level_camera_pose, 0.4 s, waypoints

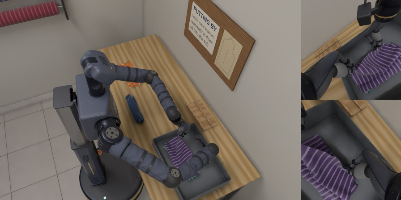R 297 1379 596, -50 84 -22, 60 52 60, 0, tips 14 41 125, 22 47 125, 3 48 125, -12 47 122, -28 49 109. L 201 1300 722, -18 96 -22, -92 -25 -30, 0, tips 13 -46 124, 22 -49 125, 8 -53 129, -12 -43 120, -28 -49 109. Base. Camera 1414, 1 79 61, 100 -1 0
R574845399450584478560552560000t500500500i500500500m500500500r500500500l500500500 L550825431482596478408475470000t500500500i500500500m500500500r500500500l500500500 B500500500

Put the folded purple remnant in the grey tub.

R574844399t505537480i495481491m502491495 L550825430481596478408475470000t506465481i496521489m496516490
